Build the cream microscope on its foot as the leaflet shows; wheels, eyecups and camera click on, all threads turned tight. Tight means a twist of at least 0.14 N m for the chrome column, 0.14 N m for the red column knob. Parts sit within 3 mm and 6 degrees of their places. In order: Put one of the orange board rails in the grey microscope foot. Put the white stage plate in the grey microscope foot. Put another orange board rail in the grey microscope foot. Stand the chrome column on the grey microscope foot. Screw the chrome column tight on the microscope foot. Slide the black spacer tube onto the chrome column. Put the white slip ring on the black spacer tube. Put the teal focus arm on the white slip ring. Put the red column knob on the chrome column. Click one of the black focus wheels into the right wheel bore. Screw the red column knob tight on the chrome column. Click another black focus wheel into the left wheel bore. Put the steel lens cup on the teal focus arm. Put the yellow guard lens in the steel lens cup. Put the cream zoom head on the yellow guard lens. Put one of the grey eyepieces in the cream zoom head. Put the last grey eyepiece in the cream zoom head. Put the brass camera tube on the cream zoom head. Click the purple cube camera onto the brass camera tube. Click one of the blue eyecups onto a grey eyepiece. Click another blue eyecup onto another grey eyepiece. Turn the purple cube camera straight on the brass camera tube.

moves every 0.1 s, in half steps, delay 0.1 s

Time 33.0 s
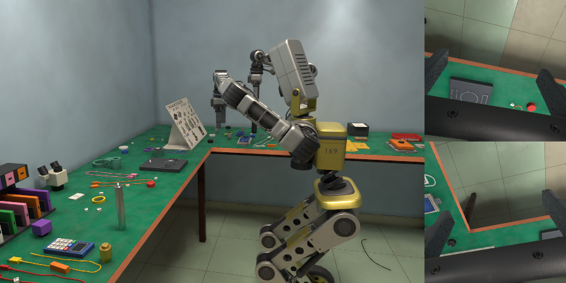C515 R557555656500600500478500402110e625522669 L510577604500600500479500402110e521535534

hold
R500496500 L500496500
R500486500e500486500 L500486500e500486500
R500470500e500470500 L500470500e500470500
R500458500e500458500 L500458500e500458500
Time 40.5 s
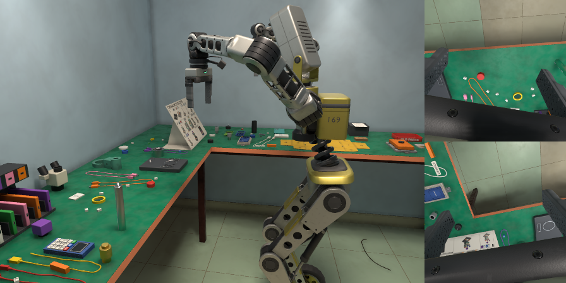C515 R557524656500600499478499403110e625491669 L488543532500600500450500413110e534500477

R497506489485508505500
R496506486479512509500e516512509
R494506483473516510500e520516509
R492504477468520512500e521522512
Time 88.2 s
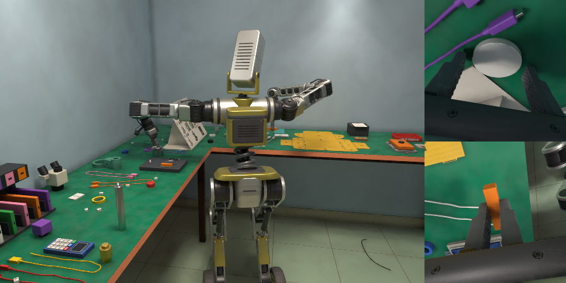C515 R592607714500600500478500402013e649543672 L415633715530594516454500589056e408563637

L501500498500500500490
L500500500500500500490
L500500500500498500490
hold
hold
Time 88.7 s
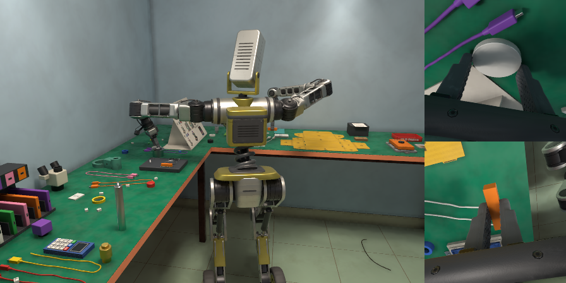C515 R592607714500600500478500402013e649543672 L415633715530594516453500588055e408563637

hold
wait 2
L500464500
L500426500
L500400500
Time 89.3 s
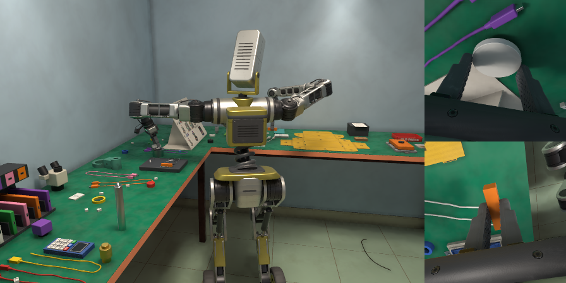C515 R592607714500600500478500402013e649543672 L415626715530594516453500588055e407562635

L502392501
L500386500
L500386500
L500388500
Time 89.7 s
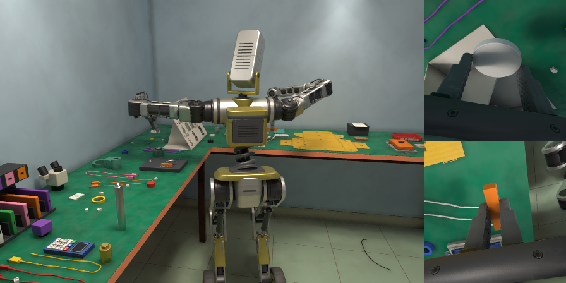C515 R592607714500600500478500402013e649543672 L415602715530594516453500588055e407559635

L502394501e506470517
L500416500
L500440500
L499472502
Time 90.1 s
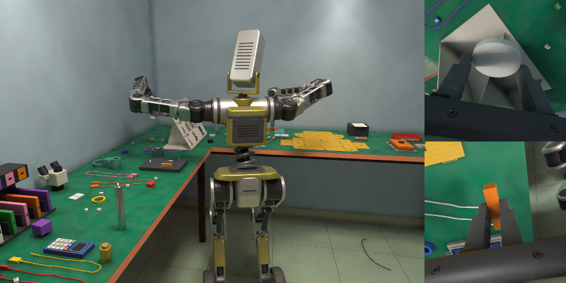C515 R592608714500600500478500402013e649543672 L415583715530594516453500588055e408554638

L501490503
hold
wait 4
L500502500
hold
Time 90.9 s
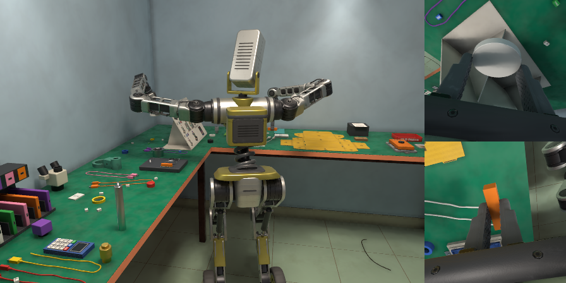C515 R592607714500600500478500402013e649543672 L415582715530594516453500588055e409554639

hold
hold
R500496500 L500496500
R500484500e500486500 L500482500e500482500
R500466500e500468500 L500464500e500464500
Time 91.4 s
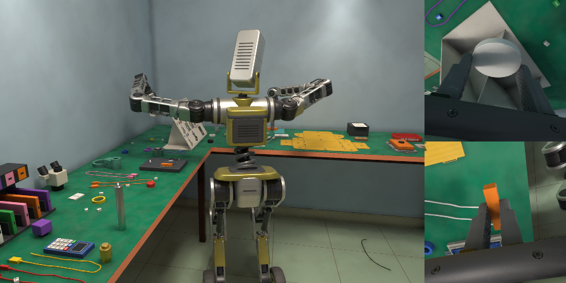C515 R591606714500600500478500402013e649542672 L415581715530594516453500588055e409553639

R500452500e500456500 L500452500e500454500
R500446500e501454498 L498448499e501452503
R500452500e500456500 L499452502e501454503
R500456500e500456500 L500456500e500456500
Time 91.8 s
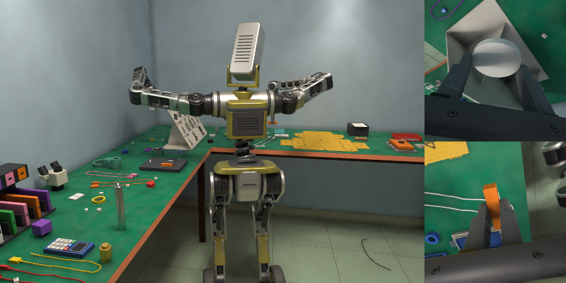C515 R591595714500600500478500402013e649532672 L415570715530594516453500588055e409542639

R500462500e500458500 L500462500e500458500
R500470500e499462502 L500470500e499464497
Re499478502 Le498478496
hold
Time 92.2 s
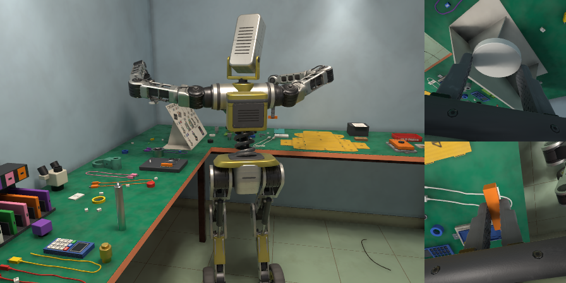C515 R592589714500600500478500402013e649525672 L415564715530594516453500588055e409535639

hold
R500498500
hold
L500498500
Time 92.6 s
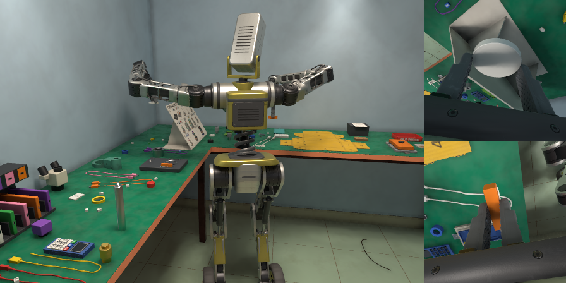C515 R592589714500600500478500402013e649525672 L415564715530594516453500588055e409535639

B499500504
B498500511
B496500519
B495500527
L499500497 B493500535
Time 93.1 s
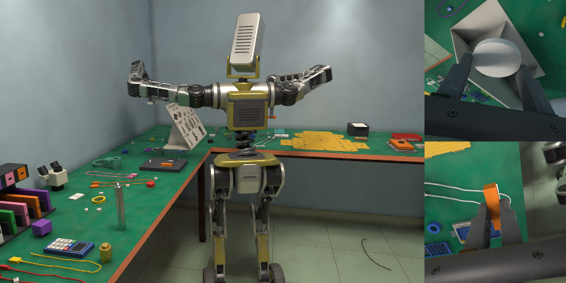C515 R588589715500600500482500402013e646525676 L411564709529594517450500586055e408535631

R497498501 B492500543
B490499549
L498498499 B489499555
B488499561
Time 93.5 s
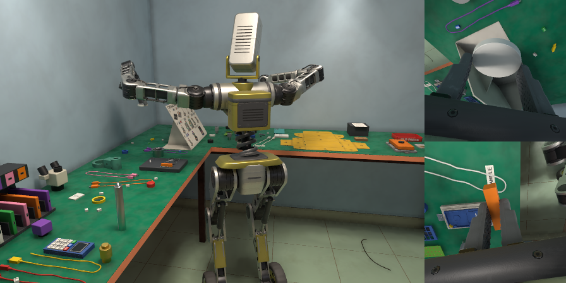C515 R574589717500600500495500400013e636525687 L400564688527594521439500579055e407535608

B487499567
L498500499 B486499571
R500500500 L499500497 B486499575
B485499578
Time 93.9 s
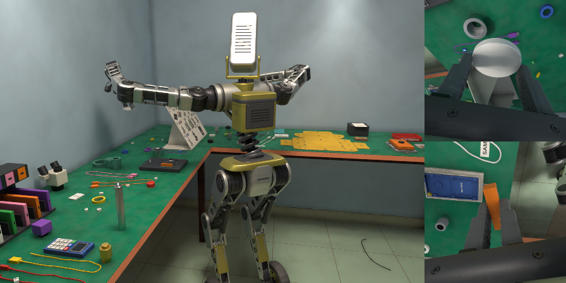C515 R553589717500600500516500401013e620525701 L388564652522594526424500565055e412535575

B484499581
B484499583
B484499584
B484499584
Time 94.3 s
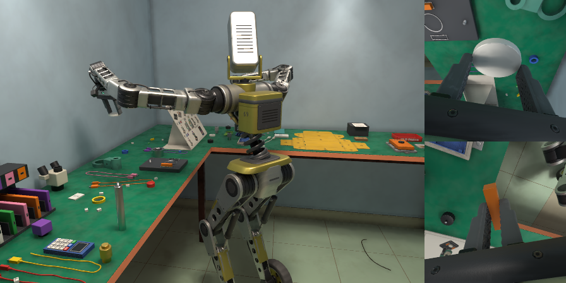C515 R528589711500600500539500408013e597525712 L385564608515594530410500544055e427535538

B484499583
B484499582
R500500500 B484499580
B485499577
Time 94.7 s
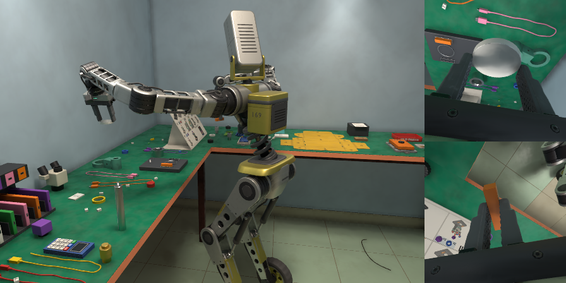C515 R506589699500600500561500421013e572525716 L392564564507594533402500521055e450535507

B486499573
B487499569
B488499564
B489499558
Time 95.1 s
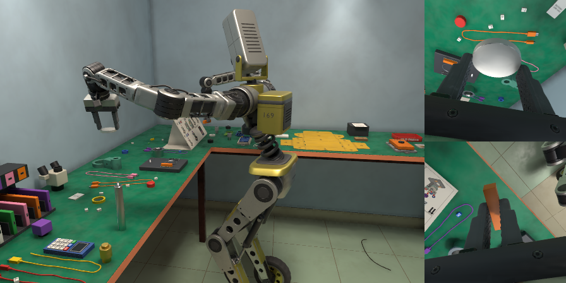C515 R489589684500600500576500436013e550525716 L407564527500594534400500499055e475535485

L499500502 B490499552
R502500501 B491500545
L499500502 B492500538
B494500531
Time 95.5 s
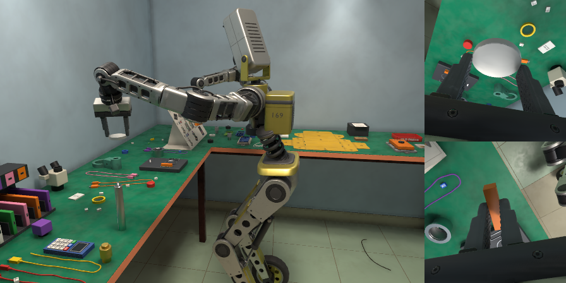C515 R480589672500600500585500448013e537525713 L422564505495594534401500484055e494535474

B495500524
L499500502 B497500516
R501500503 L498500503 B499500508
R501500503
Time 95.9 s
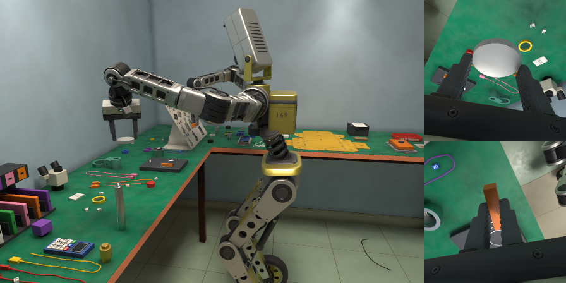C515 R476589666500600500588500453013e532525711 L429564496492594533402500478055e501535470

hold
hold
hold
hold
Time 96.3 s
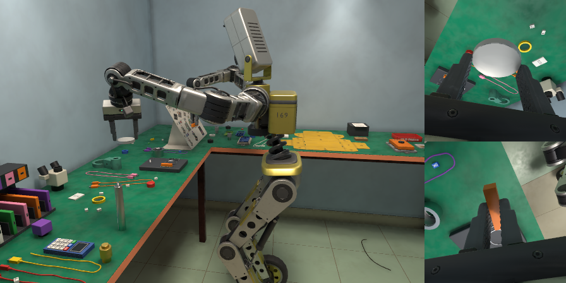C515 R476589667500600500588500453013e532525711 L429564497493594533402500478055e501535471

L505512528
L508524558500502500500
L512536588
L512542606500502500500
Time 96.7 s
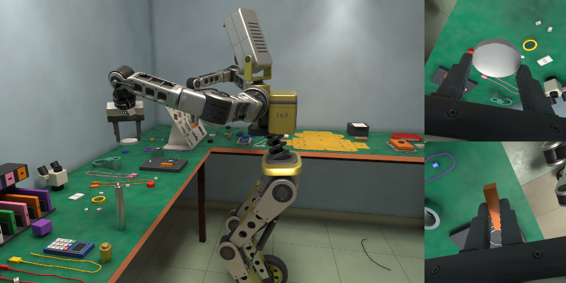C515 R476589667500600500588500453013e532525711 L430568508493594533402500479055e501536470

L515546615
L516548616500502500500e475492516
L516548616
L516548616502504501500
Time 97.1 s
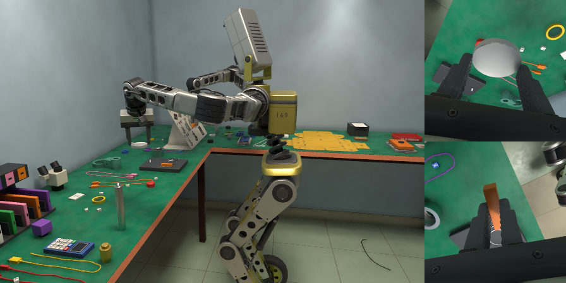C515 R476589667500600500588500453013e532525711 L433579532493594532402500480055e496535473

L516548616
L515548617
L515548617500502500500e442488552
L516548616e439490562
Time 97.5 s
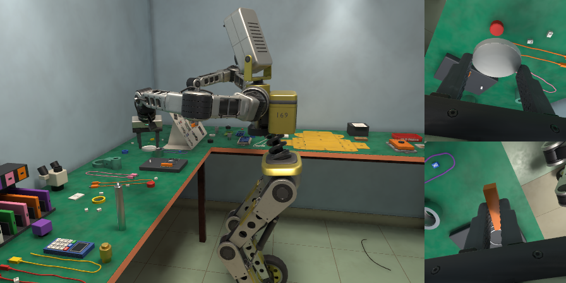C515 R476589667500600500588500453013e532525711 L437589557494594533402500482055e484534482

L515546615500502500500e437494572
L515548615503504499500e440504576
L515548615e443508583
L515548615500502500500e447508592
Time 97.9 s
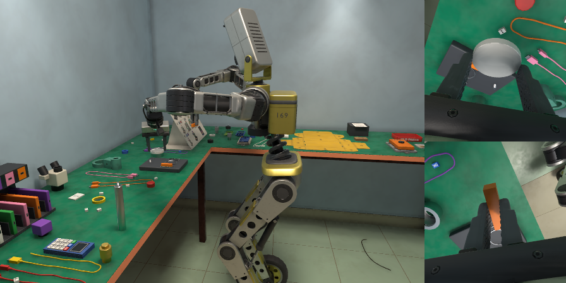C515 R476589667500600500588500453013e532525711 L440600582495594533401501484055e471534499

L515548615499502502500e452510604
L514548616e460518606
L514546616502502501500e469526607
L515546615e477528612
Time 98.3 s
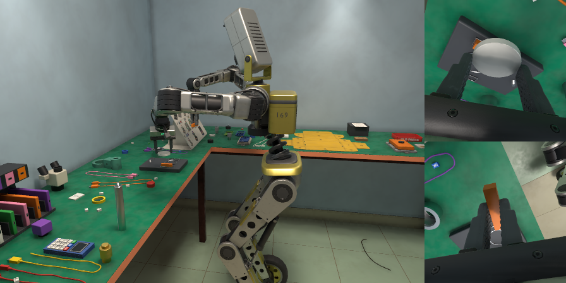C515 R476589667500600500588500453013e532525711 L443610607496594533401500485055e462538522

L514548612500502500500e487532610
L511548601e497532602
L507548568501502503500
L501546531
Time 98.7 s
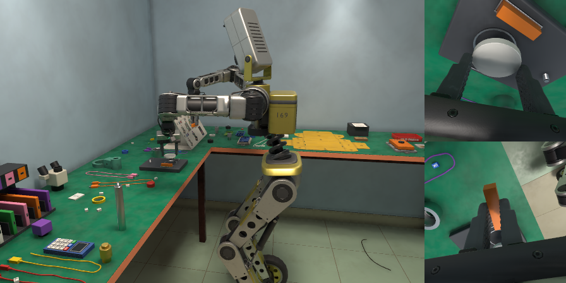C515 R476589667500600500588500453013e532525711 L446621628496594533401500487055e461545542

L499530506
L497510501500500500500
hold
hold
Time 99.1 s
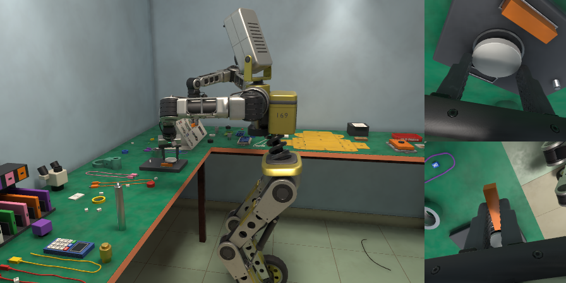C515 R476589667500600500588500453013e532525711 L446624629496594533401500487055e461548544

hold
hold
hold
L498498499
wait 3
L500506500
L502512501
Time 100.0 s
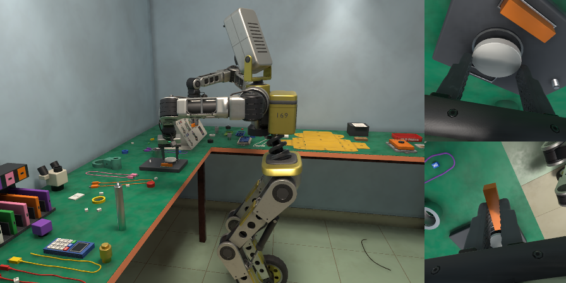C515 R476589667500600500588500453013e532525711 L446624629496594533401500487055e461548544

L502510501
hold
hold
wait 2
L500504500
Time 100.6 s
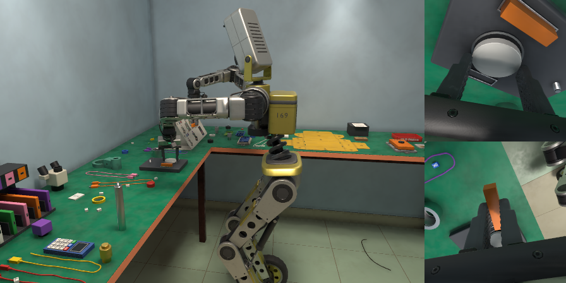C515 R476589667500600500588500453013e532525711 L446626629496594533401500487055e461549544

L500506500
L500508500
L500510500
hold
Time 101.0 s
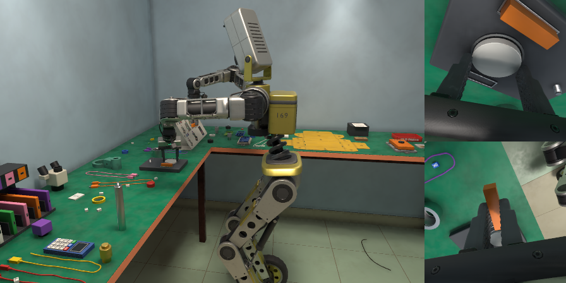C515 R476589667500600500588500453013e532525711 L446627629496594533401500487055e461550544

hold
hold
L500500500500500500515
hold
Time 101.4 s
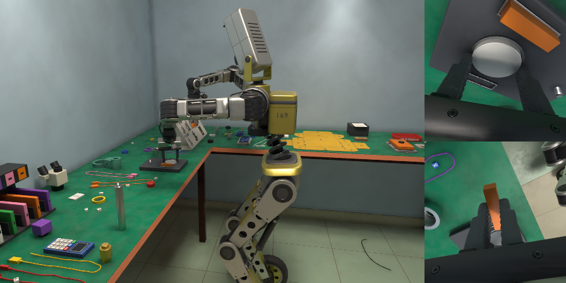C515 R476589667500600500588500453013e532525711 L446628629496594533401500487070e461550544

hold
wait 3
L500494500
L500482500
L500470500
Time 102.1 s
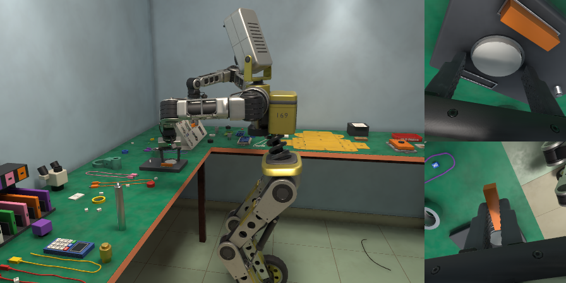C515 R476589667500600500588500453013e532525711 L446626629496594533401500487070e461549544

L500466500
L500472500
L500486500
hold
